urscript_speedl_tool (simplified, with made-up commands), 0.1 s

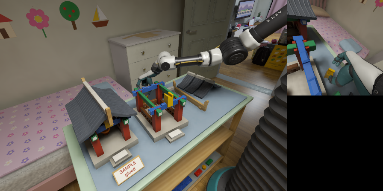R -25 446 723, -9 97 -23, -91 1 41, 41, tips 15 19 124, 24 75 126, 6 75 126, -10 40 66, -22 39 60. Base. Camera 545, -4 55 84, 100 7 0

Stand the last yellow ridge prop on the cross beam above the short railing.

speedl(in_tool([-0.003, -0.004, 0.001, 0.00, 0.00, 0.00]), a=5)
rq_move(146)
set_thumb([0.000, 0.000, 0.000])
set_index([0.000, 0.000, 0.000])
set_middle([0.000, 0.000, 0.000])
set_ring([0.000, 0.000, 0.000])
set_little([0.000, 0.000, 0.000])
set_base([0.000, 0.000, 0.00])
